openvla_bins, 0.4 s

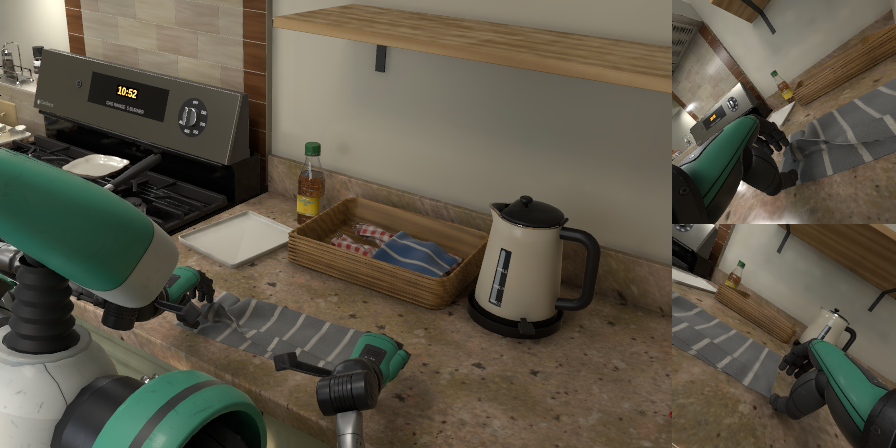R 53 239 1135, 6 55 83, 39 -78 49, 38, tips 15 20 124, 21 73 125, 4 73 125, -13 74 122, -28 76 109. L -244 154 1284, 18 59 79, -28 80 -53, 37, tips 15 -21 124, 21 -73 125, 4 -73 125, -13 -74 122, -27 -76 110. Base. Camera 1638, 4 -91 -42

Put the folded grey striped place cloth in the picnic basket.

133 114 118 111 127 136 109 128 127 128 128 129 128 128 129 128 128 129 128 128 129 128 128 112 121 110 143 141 111 128 130 128 128 127 128 128 127 128 128 127 128 128 127 128 128 128 128
